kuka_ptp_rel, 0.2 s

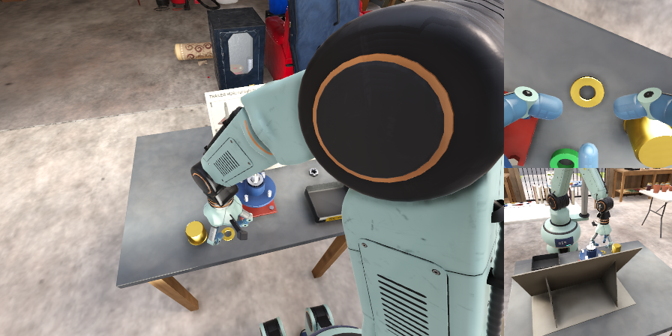R joints -29 17 121 -9 34 -45, 336 201 56, 1 0 -100, 15 99 1, 48, tips 0 -32 133, 28 16 132, -28 16 133. Torso joints 228. Base. Camera 50 193 650, 62 -15 -77, -23 -97 0

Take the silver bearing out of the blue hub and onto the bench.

PTP_REL {A1 -0.40, A2 -5.08, A3 -1.76, A4 1.07, A5 6.81, A6 -1.01}
GRIP(48.7)
